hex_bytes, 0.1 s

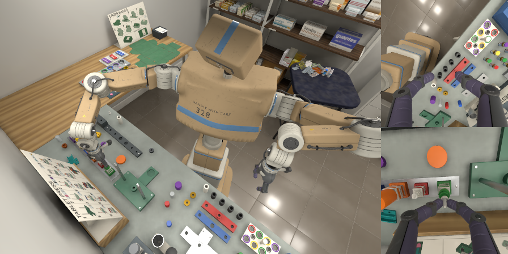R -429 962 467, 0 100 0, 71 0 -70, 4, tips 0 -10 146, 0 11 146. L 316 779 304, 0 100 -1, 4 -1 -100, 37, tips 0 27 146, 0 -27 147. Base. Camera 1081, 3 80 60, 100 -4 0

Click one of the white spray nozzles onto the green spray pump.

800800826800800800FFF800800800800800800800800800800800800B3F800800800800800800800800800
